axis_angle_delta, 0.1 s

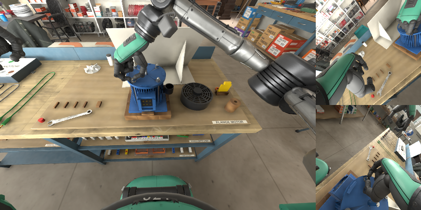R 438 73 183, 0 0 -100, -20 98 0, 2, tips 17 35 106, 19 58 107, 6 45 63, -10 43 56, -22 42 51. L 376 327 275, 0 0 -100, -98 18 0, 11, tips 17 -28 107, 18 -66 108, 6 -43 74, -10 -40 66, -22 -39 59. Base. Head -2 43. Camera 145 -2 410, 62 -3 -78, -3 -100 1

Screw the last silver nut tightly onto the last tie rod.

right position: 0.0 -0.2 -0.2; rotation: 0.00 0.00 -1.00 27.5; gripper: 0.0; thumb: 0.2 1.0 -0.4; index: 0.1 -1.0 -0.6; middle: 0.0 0.0 0.0; ring: 0.0 -0.1 0.0; little: 0.1 -0.1 0.1
left position: 0.0 0.0 0.0; gripper: 1.1; thumb: 0.0 0.0 0.0; index: 0.0 0.0 0.0; middle: 0.0 0.0 0.0; ring: 0.0 0.0 0.0; little: 0.0 0.0 -0.1
base: 0.0 0.0 0.0
